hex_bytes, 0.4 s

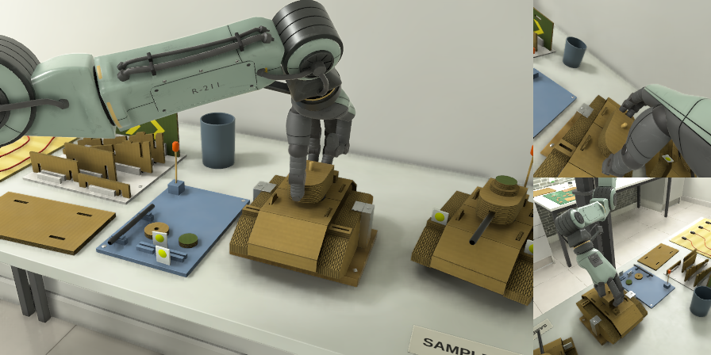R 75 373 731, 0 100 1, 38 0 93, 96, tips 19 -1 149, 31 113 150, 8 113 150, -13 49 77. Camera 1354, 1 47 88, 100 -2 0

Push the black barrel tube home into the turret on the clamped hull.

81280367F8008008002AD800800800800800800800800800800800800
